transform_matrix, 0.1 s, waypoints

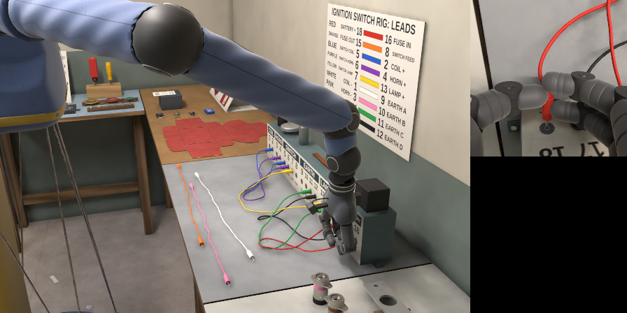R 804 -582 53, 10 18 -98, 6 98 19, 0, tips 0 -13 159, 15 3 160, -15 13 160. Base. Camera 273 -1563 737, 24 89 -37, 96 -27 -2
matrix: -0.994 0.055 0.096 0.804 0.072 0.981 0.180 -0.582 -0.084 0.186 -0.979 0.053; gripper: 0.000; thumb: 0.000 -0.013 0.159; index: 0.015 0.003 0.160; middle: -0.015 0.013 0.160
base: 0.000 0.000 0.000

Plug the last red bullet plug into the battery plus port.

matrix: -0.995 0.052 0.089 0.819 0.068 0.981 0.182 -0.582 -0.077 0.187 -0.979 0.053; thumb: 0.000 0.004 0.147; index: 0.015 -0.010 0.152; middle: -0.015 -0.003 0.151
